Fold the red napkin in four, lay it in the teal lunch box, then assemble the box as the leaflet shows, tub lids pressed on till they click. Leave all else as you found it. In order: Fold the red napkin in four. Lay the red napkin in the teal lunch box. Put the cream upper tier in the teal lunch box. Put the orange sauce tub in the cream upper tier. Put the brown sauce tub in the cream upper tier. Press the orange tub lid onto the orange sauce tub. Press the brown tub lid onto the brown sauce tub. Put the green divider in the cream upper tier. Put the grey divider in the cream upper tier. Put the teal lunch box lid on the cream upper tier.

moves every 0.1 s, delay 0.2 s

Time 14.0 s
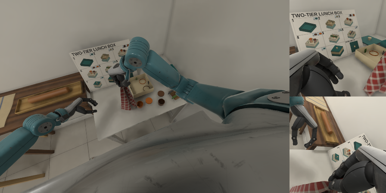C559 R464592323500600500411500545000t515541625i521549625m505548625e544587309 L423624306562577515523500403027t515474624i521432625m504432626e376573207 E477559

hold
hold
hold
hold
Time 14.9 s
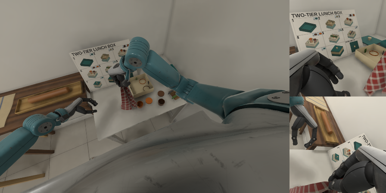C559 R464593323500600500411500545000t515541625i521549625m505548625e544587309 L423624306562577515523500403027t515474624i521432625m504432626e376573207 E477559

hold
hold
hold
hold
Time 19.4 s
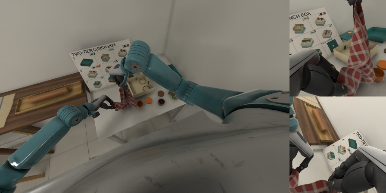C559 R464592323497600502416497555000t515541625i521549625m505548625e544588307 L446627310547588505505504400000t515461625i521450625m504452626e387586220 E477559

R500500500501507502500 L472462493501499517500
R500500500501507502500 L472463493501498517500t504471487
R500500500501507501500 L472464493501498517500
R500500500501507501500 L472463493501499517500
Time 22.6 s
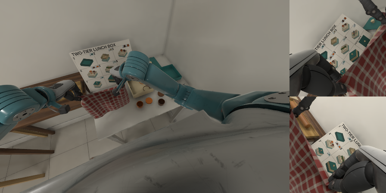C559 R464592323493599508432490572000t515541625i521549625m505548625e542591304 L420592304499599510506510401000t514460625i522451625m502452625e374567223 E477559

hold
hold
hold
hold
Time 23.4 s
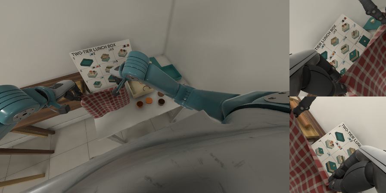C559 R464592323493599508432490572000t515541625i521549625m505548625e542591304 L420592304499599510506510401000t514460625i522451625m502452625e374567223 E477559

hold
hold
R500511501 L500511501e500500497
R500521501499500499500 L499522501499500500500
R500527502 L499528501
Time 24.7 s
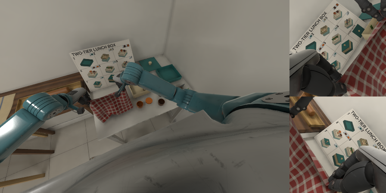C559 R461613332498600502431497572000t515541625i521549625m505548625e545594301 L417615311500600504506504400000t514460625i522451625m502452626e377574223 E477559

R489516526 L488517528498500500500
R489517526499500499500 L488518528498500500500
R490517526 L488518527499500500500
R489516526499500499500 L489519527499500500500
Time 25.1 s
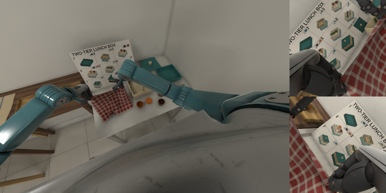C559 R456620342501600500432501573000t515541625i521549625m505548625e540591303 L412623322500600500506500400000t514460625i522451625m502452626e381576231 E477559

R489517525 L489519527499500500500
R490519523 L489520525
R492521520501500501500 L490521522501500500500
R495523513502500502500 L493523515502500500500
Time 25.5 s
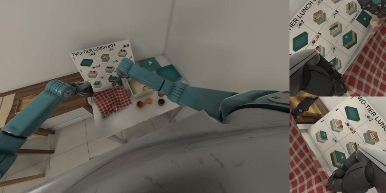C559 R452628353502600498431503573000t515541625i521549625m505548625e534588306 L408631333500600497506497400000t514460625i522451625m502452626e386577239 E477559

R497522508 L496524509503500500500
R499515503 L498516504
R499505501501500501500 L499506501
hold
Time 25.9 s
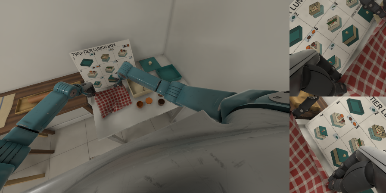C559 R450637358501600499431501573000t515541625i521549625m505548625e530587305 L405641339500600500505499400000t514460625i522451625m502452626e391579245 E477559

hold
hold
R505486489 L505486488e488496490
R510472477 L510473476
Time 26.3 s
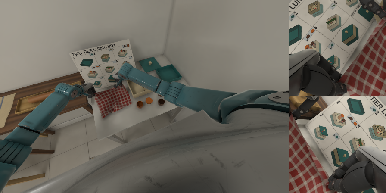C559 R449638358500600500431500572000t515541625i521549625m505548625e530587305 L405641339500600500505500400000t514460625i522451625m502452626e392580245 E477559

R513464471501500500500e523508499 L512466470501500500500
R513464471e520505500 L512466470501500500500
R513466472501500501500e517504498 L513468471501500500500
R513467471 L513469470502500500500
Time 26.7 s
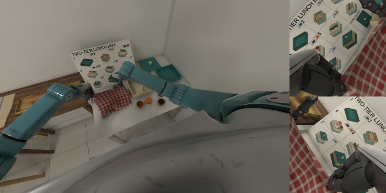C559 R453626349499600501431499572000t515541625i521549625m505548625e536590304 L409630330500600502506502400000t514460625i522451625m502452626e386578238 E477559

R513469469501501501500 L513470469502500500500
R513471469501501501500 L513472468501500500500
R513473469501500501500 L513474469502500500500
R514474469502500502500 L513476469502500500500
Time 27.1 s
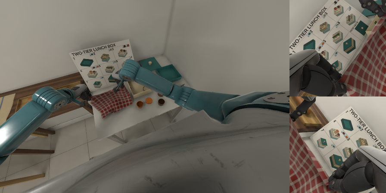C559 R459613336497600503432496573000t515541625i521549625m505548625e543592303 L414618317499600505506505400000t514460625i522451625m502452626e380575228 E477559

R514477469502500502500 L512479470502500500500
R513481471502500501500 L512482471502500500500
R511486473501500501500 L511486474502500500500
R509490477501500501500 L509491478502500500500
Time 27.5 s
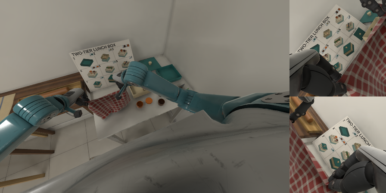C559 R464603324494600506432491573000t515541625i521549625m505548625e546594300 L420608305499600508506509401000t514460625i522451625m502452626e376573220 E477559

R506495486 L505495487
L502498495
hold
R500500501
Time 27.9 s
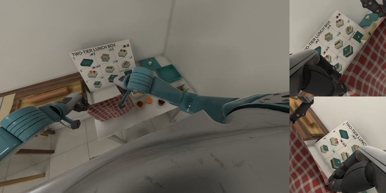C559 R468599316492599508432489572000t515541625i521549625m505548625e548596298 L423604297499599511506511401000t514460625i522451625m502452626e375571215 E477559

hold
hold
hold
hold
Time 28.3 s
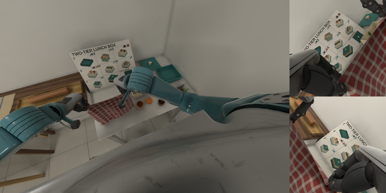C559 R468599316493599508432489572000t515541625i521549625m505548625e548596298 L423604297499599511506511401000t514460625i522451625m502452626e375571215 E477559

hold
hold
hold
hold
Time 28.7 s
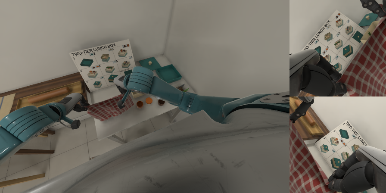C559 R468599316493599508432490572000t515541625i521549625m505548625e548596298 L423604297499599511506511401000t514460625i522451625m502452626e375571215 E477559

hold
hold
hold
hold
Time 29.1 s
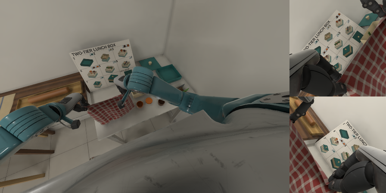C559 R468599316493599508432490572000t515541625i521549625m505548625e547596298 L423604297499599511506511401000t514460625i522451625m502452626e375571215 E477559

hold
hold
hold
hold
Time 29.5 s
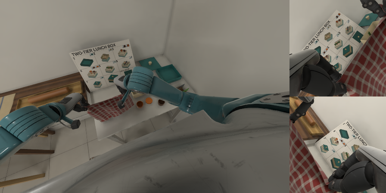C559 R468599316493599508432490572000t515541625i521549625m505548625e547596298 L423604297499599511506511401000t514460625i522451625m502452626e375571215 E477559

hold
hold
hold
hold
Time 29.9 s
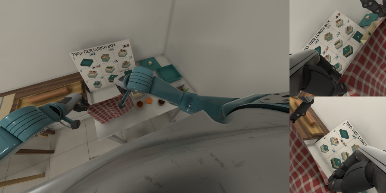C559 R468599316493599508432490572000t515541625i521549625m505548625e547596298 L423604297499599511506511401000t514460625i522451625m502452626e375571215 E477559

R495509507499500499500 L493504509499500499500
R489517515498500498500 L487508518497500499500
R487522519498500498500 L485512523496500500500
R488522520498500499500 L487515523497500500500
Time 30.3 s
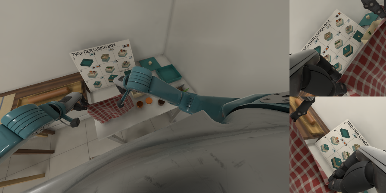C559 R466602318494600507432491572000t515541625i521549625m505548625e547596298 L421605299500600510506510401000t514460625i522451625m502452626e375571216 E477559

R489522520498500499500 L489518522497500500500e504503514
R490521522498500498500 L490519522497500500500e504503515
R489519525498500498500e494494509 L489515525497500500500
R489514527498500498500 L489509526497500500500
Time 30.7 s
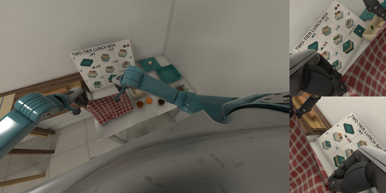C559 R461611326497600503431495573000t515541625i521549625m505548625e546595299 L416612309500600504506504400000t514460625i522451625m502452626e376572221 E477559

R489506527498500498500 L490500526
R489498527 L490494524499500500500
R489491526 L490490522
R490487524 L490488522
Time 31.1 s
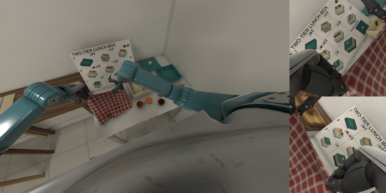C559 R457615337500600500431500572000t515541625i521549625m505548625e541592303 L412614319500600500506500400000t514460625i522451625m502452626e378573229 E477559

R490486523 L490487521
R491486523 L491486521
R491486522 L491487520
R491486522 L491487520
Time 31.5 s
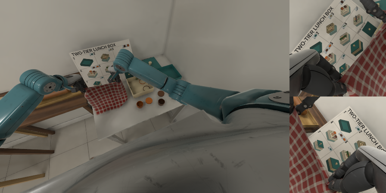C559 R452610347500600500431500572000t515541625i521549625m505548625e536586307 L408610328500600500506500400000t514460625i522451625m502452626e380570237 E477559

R491486521 L492487519
R492487519 L492487518
R495492512500501500500 L495492511
hold
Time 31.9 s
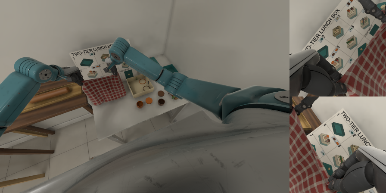C559 R448604355500600500431500572000t515541625i521549625m505548625e530580312 L404604337500600500506500400000t514460625i522451625m502452626e382567243 E477559

R500499500500500500500
hold
L500500500
hold
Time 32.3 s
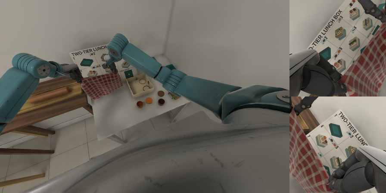C559 R448603357500600500431500573000t515541625i521549625m505548625e528578313 L403603338500600500506500400000t514460625i522451625m502452626e382566246 E477559

hold
hold
hold
hold
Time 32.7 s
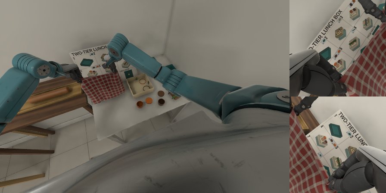C559 R448603357500600500431500573000t515541625i521549625m505548625e528578313 L403603338500600500506500400000t514460625i522451625m502452626e382566246 E477559

hold
hold
hold
hold
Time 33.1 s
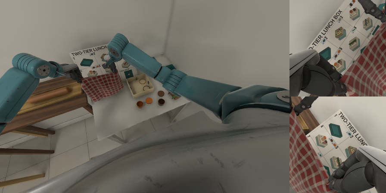C559 R448603357500600500431500573000t515541625i521549625m505548625e528578313 L403603338500600500506500400000t514460625i522451625m502452626e382566246 E477559

hold
hold
hold
hold
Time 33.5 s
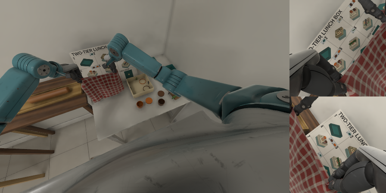C559 R448603357500600500431500573000t515541625i521549625m505548625e528578313 L403603338500600500506500400000t514460625i522451625m502452626e382566246 E477559

hold
hold
hold
hold
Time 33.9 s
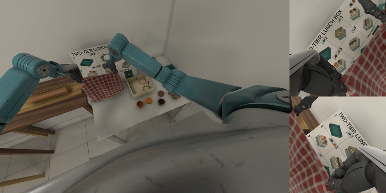C559 R448603357500600500431500573000t515541625i521549625m505548625e528578313 L403603338500600500506500400000t514460625i522451625m502452626e382566246 E477559

hold
hold
R506497488 L505497488
R511494475501500501500 L510494475501500500500
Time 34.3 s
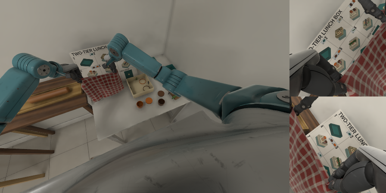C559 R448603357500600500431500573000t515541625i521549625m505548625e528578313 L403603338500600500506500400000t514460625i522451625m502452626e382566246 E477559

R515494467502500501500e523510499 L514493466502500500500
R516496464e525507501 L515495463502500500500
R517498462501500501500e522510496 L516498461502500500500
R517500460501500501500 L517500459502500500500
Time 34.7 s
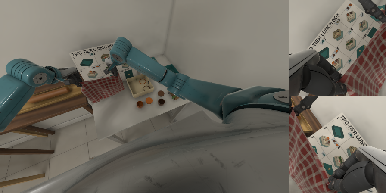C559 R452600347498600502431497573000t515541625i521549625m505548625e533581312 L408600328499600502506502400000t514460625i522451625m502452626e379567240 E477559

R518500458501500501500 L517500458e490499471
R518500458501500501500 L517500459501500499500e491497472
R517501462501500501500 L516501462501500499500e493498474
R515502466 L515502465501500500500e495499478
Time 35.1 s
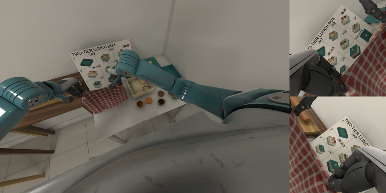C559 R459600330496600504431494572000t515541625i521549625m505548625e542587309 L415600311499600506506506400000t514460625i522451625m502452626e375568227 E477559

R513502471 L512502470
R510502477 L510502476
R506502486 L506502486
L502501495
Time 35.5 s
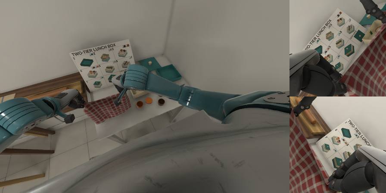C559 R465601317495600505431493572000t515541625i521549625m505548625e547591304 L421601298499600507506507400000t514460625i522451625m502452626e373568218 E477559

hold
R500500501500500500500
hold
hold
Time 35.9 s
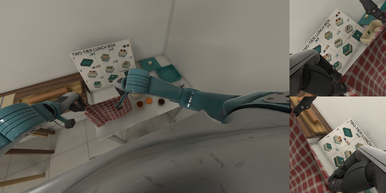C559 R466601314495600505431493572000t515541625i521549625m505548625e548592302 L422601295499600507506507400000t514460625i522451625m502452626e373568216 E477559

hold
hold
R496506509 L496505509
R492510518 L492510518
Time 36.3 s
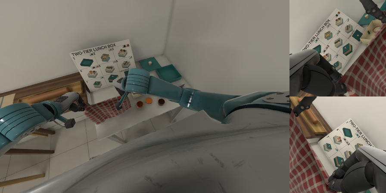C559 R466601314495600505431493572000t515541625i521549625m505548625e548593302 L422601295499600507506507400000t514460625i522451625m502452626e373568216 E477559

R490511524 L490511524
R490510525499500500500 L489510525499500500500
R489509526499500499500 L489508525
R489508527 L489508526
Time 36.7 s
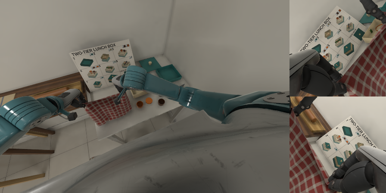C559 R463605322496600505431494572000t515541625i521549625m505548625e548592303 L419605303499600506506506400000t514460625i522451625m502452626e374569218 E477559

R488507527 L488508527499500500500
R488507527499500500500 L488508527
R489508527499500499500 L489508527499500500500
R489509527499500499500 L489509526499500500500
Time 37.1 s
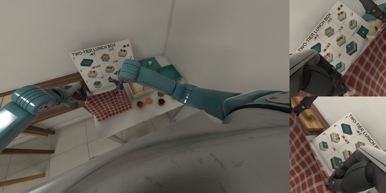C559 R458608333497600503431495572000t515541625i521549625m505548625e545590306 L414608314499600504506504400000t514460625i522451625m502452626e376571225 E477559

R489511526499501499500 L489511525498500500500
R489513525499501499500 L489513525498500500500
R490515523499500499500 L490514523498500500500
R491515522499500499500 L491515521498500500500
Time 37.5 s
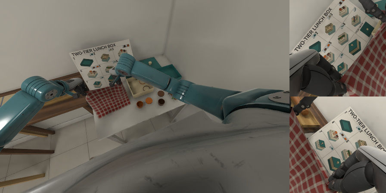C559 R454613343499600501432499573000t515541625i521549625m505548625e540587308 L409613324500600502506502400000t514460625i522451625m502452626e379572232 E477559

R492515520499500499500 L492515520
R493515518499500499500 L492515518499500500500
R496510511 L495510511
hold
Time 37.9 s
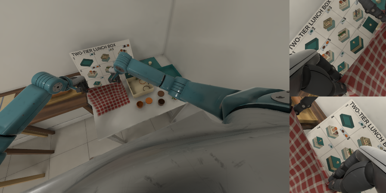C559 R450619352501600499431502573000t515541625i521549625m505548625e534584310 L406619333500600499506499400000t514460625i522451625m502452626e383573240 E477559

hold
R500500500
hold
hold
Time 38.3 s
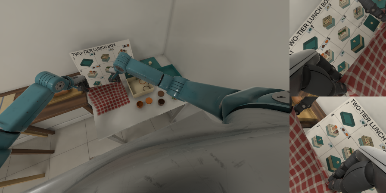C559 R449621354501600499431502573000t515541625i521549625m505548625e533583310 L405621335500600498506498400000t514460625i522451625m502452626e384573242 E477559

hold
hold
R497508507500499500500 L496509506
R493517515500498500500 L493518512500498500500
R491521518500498500500 L493523515
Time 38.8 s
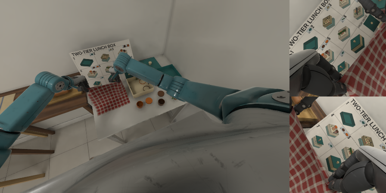C559 R449621354501600499431502573000t515541625i521549625m505548625e533583310 L405621335500600499506499400000t514460625i522451625m502452626e384573242 E477559

R492521517500498500500 L493523514500498500500
R493522515501498500500 L494523511501498500500
R495523512501499501500 L495523509
R496525507502499502500 L497524505502499500500e507505503
